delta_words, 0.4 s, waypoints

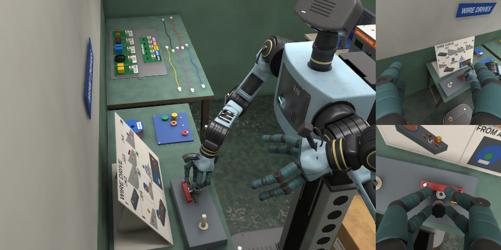R 33 963 874, -33 93 -16, -45 0 89, 18, tips 19 -17 131, 19 17 131, -19 18 131, -19 -17 131. L 174 545 545, -81 51 30, 29 -10 95, 112, tips 19 66 131, 19 -66 131, -19 -66 131, -19 66 131. Base. Camera 1056, 1 62 78, 100 -1 0

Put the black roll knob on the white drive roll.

R left 1 up 1 away 7 cw 33 tipleft 1m500481492r500516494 L near 1 tipaway 0 B500500500
